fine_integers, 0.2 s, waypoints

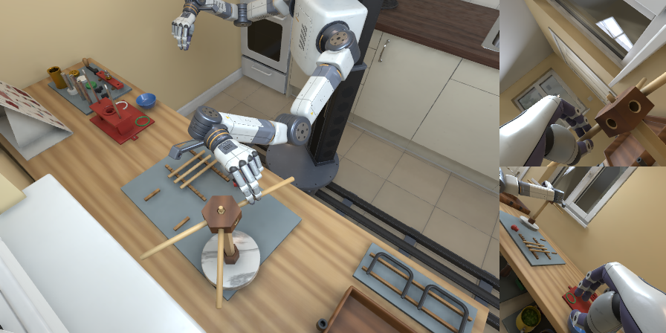R 585 -152 209, 28 41 -87, 41 76 50, 20, tips 15 29 124, 24 64 126, 6 64 125, -10 40 66, -21 39 60. L 520 703 304, -34 69 -64, 14 -63 -76, 8, tips 15 -36 124, 24 -59 126, 7 -58 126, -10 -43 56, -22 -41 51. Base. Camera 613 1040 850, -16 -60 -78, -97 25 0
58547,-15160,20889,7215,27837,7275,2010,1502,2902,12418,2375,6409,12551,633,6414,12520,-978,4049,6586,-2100,3929,5955,51982,70309,30411,-22585,-3470,3195,792,1521,-3550,12440,2364,-5853,12557,670,-5832,12602,-1011,-4308,5628,-2186,-4132,5131,0,0,0

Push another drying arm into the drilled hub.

58547,-15159,20889,7215,27840,7272,2024,1453,2808,12460,2377,6403,12552,635,6389,12522,-983,4078,6508,-2071,3931,5968,52652,70451,30307,-22589,-3532,3043,0,1528,-4272,12233,2336,-5552,12432,561,-5383,12371,-1022,-4333,5608,-2137,-4091,5164,9,-3,-5
